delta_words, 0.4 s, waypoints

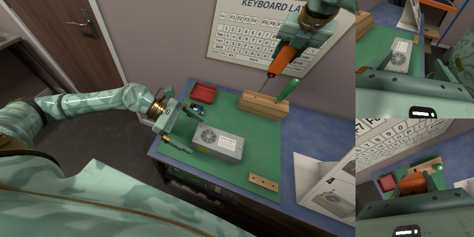R 356 257 429, 16 95 28, 85 1 -52, 42. L 52 376 200, 84 41 -35, -39 0 -92, 110. Base. Camera 1348, 0 83 56, 100 0 0

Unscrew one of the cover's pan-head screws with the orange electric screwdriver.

R left 113 up 10 near 103 ccw 11 close 10 L right 0 B500500500
